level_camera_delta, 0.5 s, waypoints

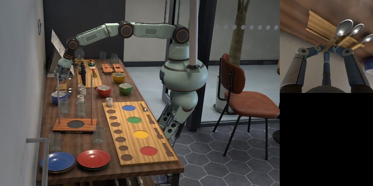R -487 759 2091, -35 93 -6, 17 0 -99, 10, tips 0 -16 146, 10 7 145, -9 6 144. Base. Camera 834, 2 37 93, 100 -5 0

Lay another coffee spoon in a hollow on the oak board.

R500500500500500500490t500511495i500494499m500493499 B495532500
